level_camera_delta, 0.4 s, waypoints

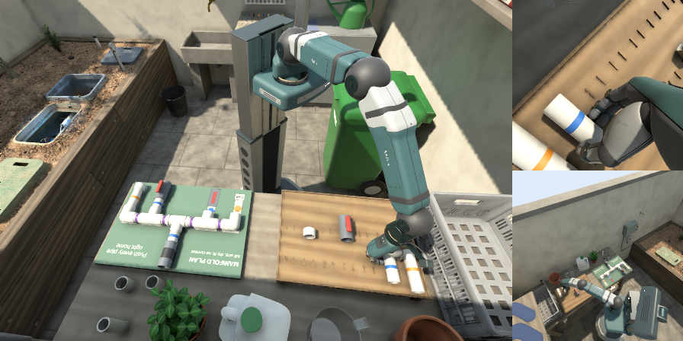R 402 762 230, 60 80 -7, -79 60 10, 36, tips 15 21 124, 24 72 125, 6 72 125. Base. Camera 1732, -2 79 61, 100 2 0

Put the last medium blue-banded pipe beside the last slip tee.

R508506498500510500500t500501500i500500500m500500501 B500500500
